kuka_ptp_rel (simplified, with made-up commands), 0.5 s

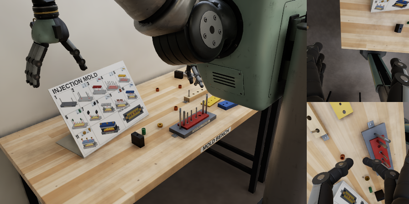R joints 100 52 -117 101 -72 8 -25, 489 -320 166, -9 3 -100, -95 30 10, 17, tips 0 -18 145, 23 97 134, 0 17 146, -23 101 131. L joints -16 136 22 119 -65 37 -126, 439 349 414, 0 0 -100, 0 -100 0, 126, tips 0 76 145, 23 -74 147, 0 -74 147, -23 -74 147. Torso joints 880. Base. Camera -246 626 655, 66 -60 -45, -69 -72 -4

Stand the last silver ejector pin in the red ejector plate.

R: PTP_REL {A1 -4.25, A2 -6.57, A3 -2.60, A4 -26.51, A5 2.45, A6 7.43, A7 -18.21}
R: GRIP(17.5)
R: SET_index({index_x 0.0, index_y 0.7, index_z -0.6})
R: SET_ring({ring_x 0.0, ring_y -1.3, ring_z 0.9})
L: PTP_REL {A1 0.13, A2 0.04, A3 0.02, A4 -0.01, A5 -0.07, A6 0.13, A7 -0.03}
SET_torso({t1 -0.9})
